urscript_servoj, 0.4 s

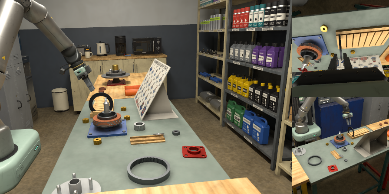R joints -65 27 5 101 -35 48 92, 320 479 979, 43 0 -90, 0 100 1, 18. Torso joints 498. Base. Camera 474 -727 1247, 10 96 -26, 99 -11 -3
servoj([-1.1343, 0.4665, 0.0857, 1.7610, -0.6159, 0.8452, 1.6114])
rq_move(212)
set_torso([0.498])
set_base([0.000, 0.000, 0.0000])

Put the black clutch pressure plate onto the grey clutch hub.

servoj([-1.1313, 0.4842, 0.0810, 1.7579, -0.6220, 0.8305, 1.6142])
set_base([0.000, 0.000, 0.0001])
